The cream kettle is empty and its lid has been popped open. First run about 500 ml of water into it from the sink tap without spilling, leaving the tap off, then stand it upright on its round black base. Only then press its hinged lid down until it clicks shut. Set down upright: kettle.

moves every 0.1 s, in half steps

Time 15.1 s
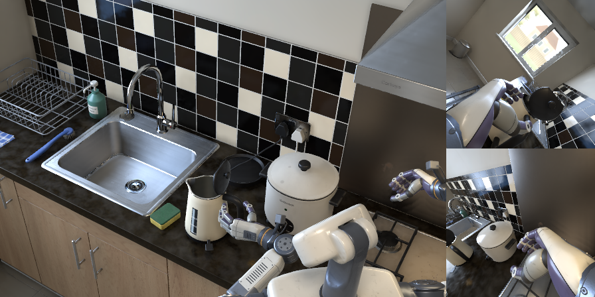C538 R633782560431571515522500598040t515519624i521574625m504574625r488575622l472577610e709767463 L519818575474503596597500526052t515487625i521420626m504420625r488420622l472419609e501845484

L544606523493482498500t500496500e572504507
L538596525493484498500e566494515
L531584521493486498500t500495499i500504499m500502499e548484525
L520560514496488498500t500499500i500501500m499500500e528482529
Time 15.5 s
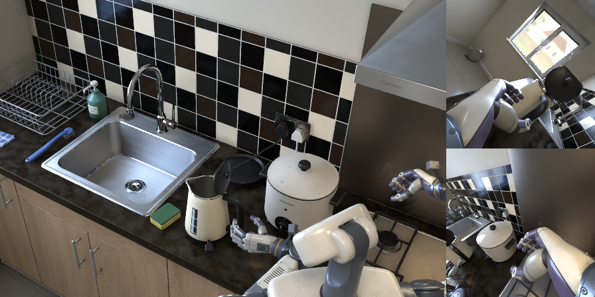C538 R633782560431571515522500598040t515519624i521574625m504574625r488575622l472577610e709766463 L527837580463507593593500537044t515483625i521424625m504424625r488423622l472421609e513844487

L511538509496492498500i500499500m500499500e517486523
L505518506t500501500e508492512
hold
hold
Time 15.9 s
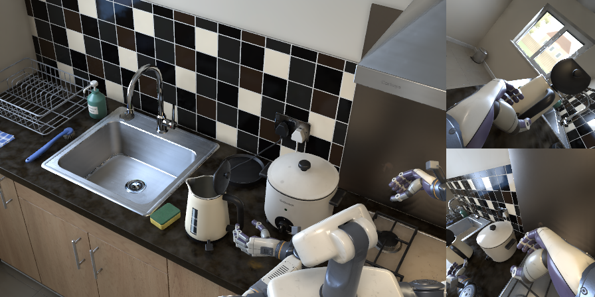C538 R633782560431571515522500598040t515519624i521574625m504574625r488575622l472577610e709766463 L528842581459509591591500541044t515483624i521424625m504423625r488423622l472421609e516842490

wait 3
L498500501
hold
L498500501
hold
hold
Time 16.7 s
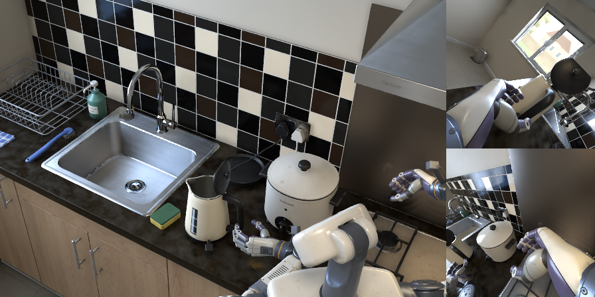C538 R633782560431571515522500598040t515519624i521574625m504574625r488575622l472577610e709766463 L528842581460509591591500541044t515483624i521424625m504423625r488423622l472421609e515842490

hold
L496502514t500498500i500501500r500504500l500504500e496490514
L489502528t500494500i500503500m500502500e489480528
L486502539t500498500i500501500m500501500e487472537
L484504540t500494499i500503500m500502500r500504500l500504500e489472536
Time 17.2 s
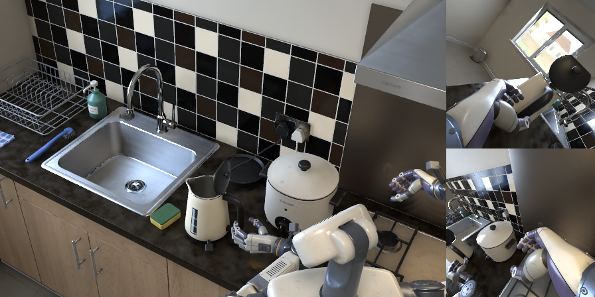C538 R633782560431571515522500598040t515519624i521574625m504574625r488575622l472577610e709767463 L526843586459509591591500541039t515479624i521425625m504424625r488426622l472424609e514839495

L486504536t500496500i500505500m500505500r500505500l500505500e494474529
L488502529r500505500l500505500e497480521
L493500517t500497500i500505500m500505500r500505500l500505500e499488511
L498500507t500496500i500505500m500505500r500505500l500505500e500494506
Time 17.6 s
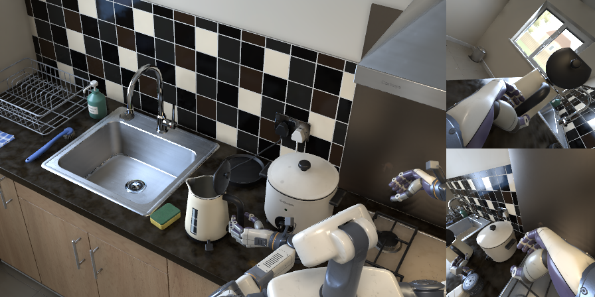C538 R633782560431571515522500598040t515519624i521574625m504574625r488575622l472577610e709767463 L524843592459509591591500541030t515475624i521431625m504429625r488432622l472430609e513835499

Li500505500m500505500r500505500l500505500
Lt500497500i500505500m500505500r500505500l500505500
L499500496t500496500i500505500m500505500r500503500l500505500
L496500490t500496500i500501500m500505500r500500499l500505500
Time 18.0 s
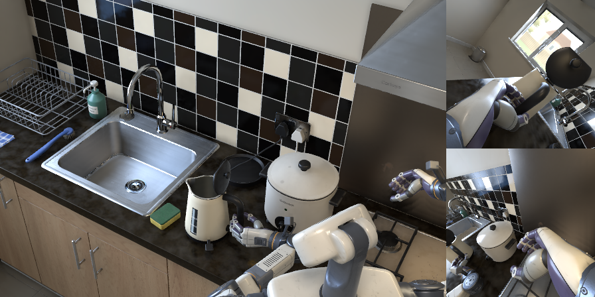C538 R633782560431571515522500598040t515519624i521574625m504574625r488575622l472577610e709766463 L524843592460509591591500541021t515471624i521436626m504436625r488437622l472437609e513834499

L490500482t500501500i500499500m500505500l500505500
L486500475t500497499i500502499m500500499r500501500l501502500
L478500466t500491498i500505499m500500499r500499500
L474500461t501486497i500507499m500501499r500501500
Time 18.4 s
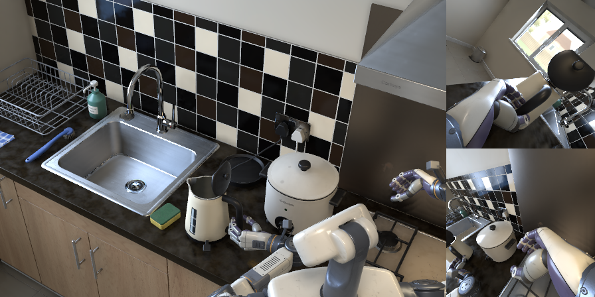C538 R633782560431571515522500598040t515519624i521574625m504574625r488575622l472577610e709766463 L522843588460509591591500540022t515474625i521437625m504438625r488437621l472441609e509837496

L468500459t501484496i500506498r500501500
L463500460t501486496r500501500
L460500463i499507498r500501500
L459502464t501488497m500503499e465522459
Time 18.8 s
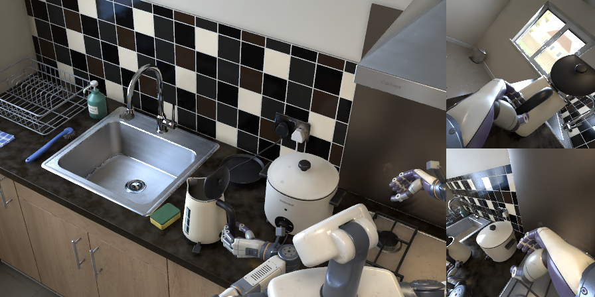C538 R633782560431571515522500598040t515519624i521574625m504574625r488575622l472577610e709766463 L516843579460509591592500540019t515471624i521438625m504437625r488438621l473441609e500841490

L458500470e473524457
L458500473e474520461
L465500480e478512471
L471502485t501491498i500505498e485510476
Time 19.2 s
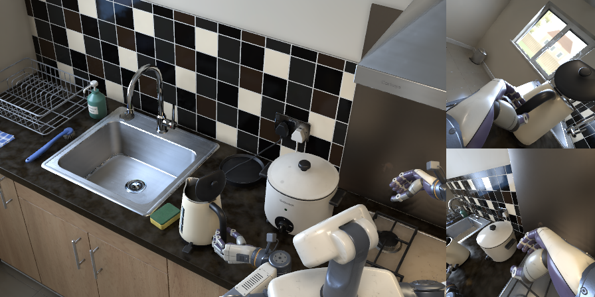C538 R633782560431571515522500598040t515519624i521574625m504574625r488575622l472577610e709767463 L509843574460509591592500540018t515471624i520438626m504438625r488438621l473441609e495844483

L479500491t500497500i500502500m500501500
L486500496t500501500i500499500m500499500r500499500l500499500
Lt500503500i500496500m500496500r500496500l500496500
Lt500504500i500494500m500494500r500494500l500494500
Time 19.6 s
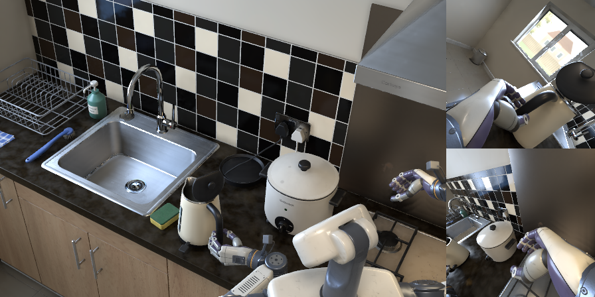C538 R633782560431571515522500598040t515519624i521574625m504574625r488575622l472577610e709767463 L506843572460509591592500540023t515474625i521437626m504437625r488437621l473439609e493845481

L497502503t500515499i500483500m500484500r500483500l499484501
Lt501522499i500481500m500483500r500485501l500480501
Lt500514500m500486500r500487500l499482500
Lt500504500m500493500r500492500l500489499
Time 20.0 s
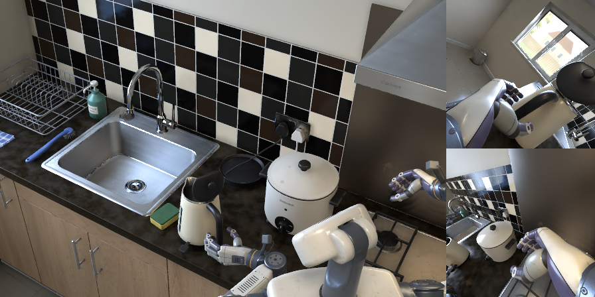C538 R633782560431571515522500598040t515519624i521574625m504574625r488575622l472577610e709767463 L506843573460509591591500541060t515493624i521418626m504419625r488420622l472418610e494845481

hold
hold
L503498495
L507498486
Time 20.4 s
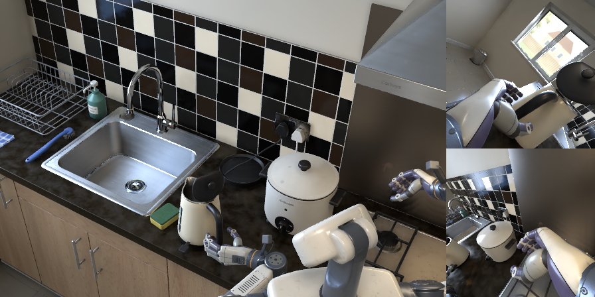C538 R633782560431571515522500598040t515519624i521574625m504574625r488575622l472577610e709767463 L506843572460509591591500541060t515491624i521416626m504416625r487415622l472413610e494845481

L509496477504500502500e506512479
L512494468505500503500e512518468
L514488461512500508500e508518467
L514482459517500514500e504516468
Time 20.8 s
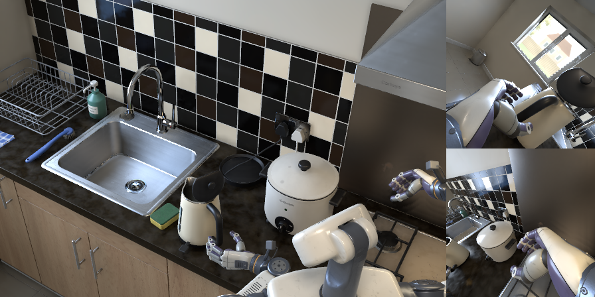C538 R633782560431571515522500598040t515519624i521574625m504574625r488575622l472577610e709767463 L508842566460504591591501540060t515491624i521416626m504416625r487415622l472413610e495848476

L511480464520500517500e505514469
L511484470517500514500e505510475
L507488478513500510500e504508483
L504492486508500506500e505506488
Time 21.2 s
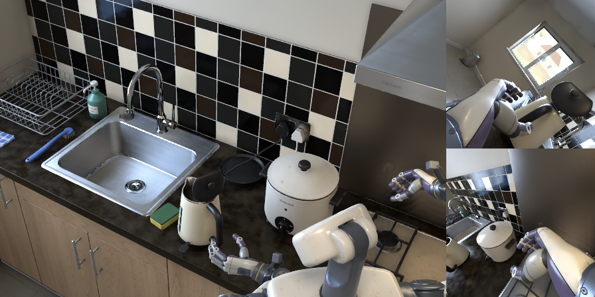C538 R633782560431571515522500598040t515519624i521574625m504574625r488575622l472577610e709766463 L510838560460491591591504541060t515491624i521416626m504416625r487415622l472413610e496850471

Le505504490
L500500500501500502500
hold
L500500500
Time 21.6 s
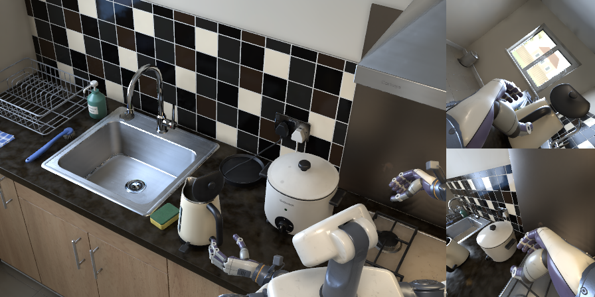C538 R633782560431571515522500598040t515519624i521574625m504574625r488575622l472577610e709766463 L510837559460488591591505541060t515491624i521416626m504416625r487415622l472413610e496851470

hold
Lt505497501i501496500m500499500
Lt529483499i502481497m500488501r500496500l500499499
Lt550459487i503463489m500464498r499486499l498492497
Lt549438469i504455480m500450490r497465493l493481491
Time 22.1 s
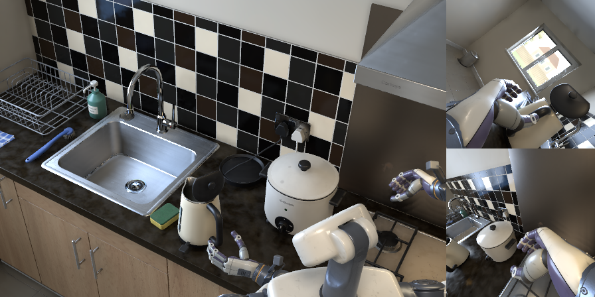C538 R633782560431571515522500598040t515519624i521574625m504574625r488575622l472577610e709766463 L510837559460488591591505541062t545475623i522396622m504401627r487410622l472411608e496851470

Lt520429456i504467481m500452481r495448479l491473485
Lt490443462i502482487m501468480r496458478l491476483
Lt484468477i501492493l494483484
Lt492490493i500499499
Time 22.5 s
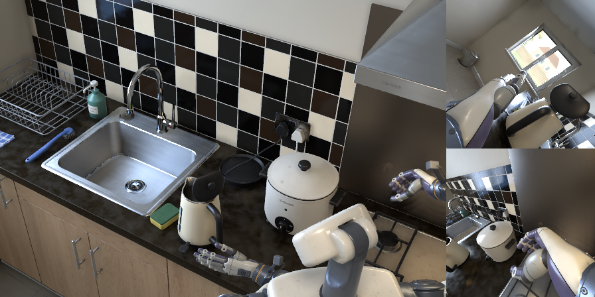C538 R633782560431571515522500598040t515519624i521574625m504574625r488575622l472577610e709766463 L510837559460488591591505541032t565404579i526362603m504352607r483359602l462383592e496851470

Lt498498499i499516509m500508506r500503502l499497496
Lt502503503i498540511m500533515r502521513l502508506
Lt501503503i498549503m500553510r503545514l505527513
Lt503504503i498538493m500549500r503552503l506541507
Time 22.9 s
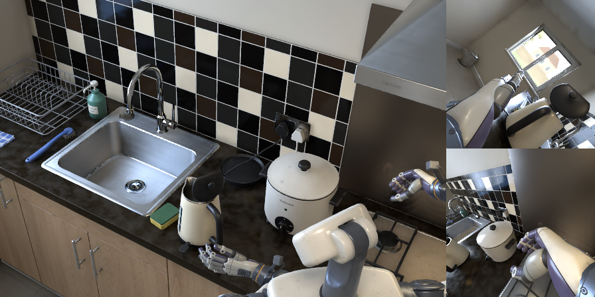C538 R633782560431571515522500598040t515519624i521574625m504574625r488575622l472577610e709766463 L510837559460488591591505541000t561401578i524400613m505383619r484381613l462389594e496851470

Lt504504502i499518493m500530494r502541493l505536499
Li500506496l503524494
Lt502502501i500502498m500506497r501507497l502512496
hold
